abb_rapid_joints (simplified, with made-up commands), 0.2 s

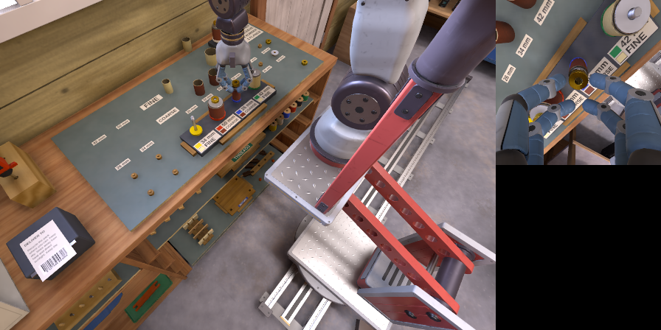R joints -9 13 137 0 30 149, 633 55 937, 0 0 -100, -77 -64 0, 28, tips 19 -22 146, 18 22 146, -18 13 144, -18 -12 143. Torso joints 408. Base. Camera 228 465 1444, 32 -38 -87, -75 -66 1
MoveAbsJ [-9.0,12.6,137.1,-0.1,30.5,149.0], v10, fine, tool0;
g_MoveTo 27.8;
Set_thumb [18.6,-22.1,146.2];
Set_index [18.4,21.7,146.2];
Set_middle [-18.4,12.6,143.5];
Set_ring [-18.4,-12.1,143.4];
Set_torso [408.3];
Set_base [0.0,0.0,0.0];

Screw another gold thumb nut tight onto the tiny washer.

MoveAbsJ [-8.1,11.9,138.2,-0.3,30.0,120.2], v50, fine, tool0;
g_MoveTo 29.8;
Set_thumb [18.6,-22.6,146.8];
Set_index [18.4,22.7,147.2];
Set_middle [-18.4,19.9,146.1];
Set_ring [-18.4,-21.1,146.4];
Set_base [0.1,0.0,0.0];
